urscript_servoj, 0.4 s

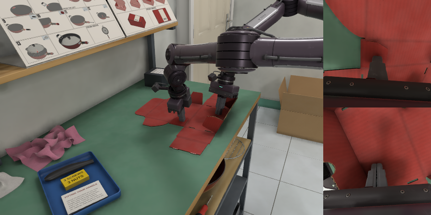R joints 102 25 -122 94 -47 11 87, 512 -47 17, 7 26 -96, 96 -28 0, 0. L joints 90 15 -107 54 -64 21 137, 621 73 20, 2 -27 -96, 6 -96 27, 0. Torso joints 716. Base. Camera 208 863 512, 48 -75 -44, -85 -52 -5
servoj([1.7854, 0.4292, -2.1294, 1.6357, -0.8193, 0.1856, 1.5221]) # right
rq_move(255) # right
servoj([1.5666, 0.2599, -1.8750, 0.9377, -1.1160, 0.3692, 2.3900]) # left
rq_move(255) # left
set_torso([0.716])
set_base([0.000, 0.000, 0.0000])

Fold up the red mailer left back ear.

servoj([1.7662, 0.4201, -2.1368, 1.6210, -0.8104, 0.1846, 1.5196]) # right
rq_move(243) # right
servoj([1.5901, 0.2660, -1.8679, 0.9416, -1.1525, 0.3811, 2.3834]) # left
set_torso([0.714])
set_base([0.000, 0.000, -0.0010])
